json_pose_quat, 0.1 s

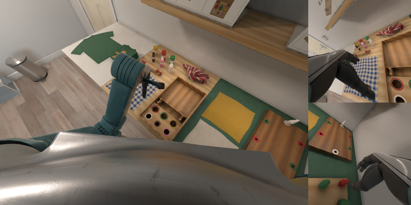R -13 -523 127, -5 -8 -100, 32 -95 6, 44, tips 15 17 125, 24 76 125, 7 77 126. L 403 73 238, 0 0 -100, -100 0 0, 96, tips 15 12 123, 21 -106 124, 4 -106 125. Base. Camera 115 6 630, 45 4 -89, 10 -100 0
{"right": {"position": [-0.013, -0.523, 0.127], "rotation": [0.034, 0.986, 0.160, -0.031], "gripper": 0.044, "thumb": [0.015, 0.017, 0.125], "index": [0.024, 0.076, 0.125], "middle": [0.007, 0.077, 0.126]}, "left": {"position": [0.403, 0.073, 0.238], "rotation": [0.000, -0.707, 0.707, 0.000], "gripper": 0.096, "thumb": [0.015, 0.012, 0.123], "index": [0.021, -0.106, 0.124], "middle": [0.004, -0.106, 0.125]}, "base": [0.000, 0.000, 0.000]}

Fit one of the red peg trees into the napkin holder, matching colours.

{"right": {"position": [-0.025, -0.515, 0.110], "rotation": [0.030, 0.986, 0.159, -0.033], "gripper": 0.045, "index": [0.023, 0.077, 0.125], "middle": [0.007, 0.077, 0.125]}}
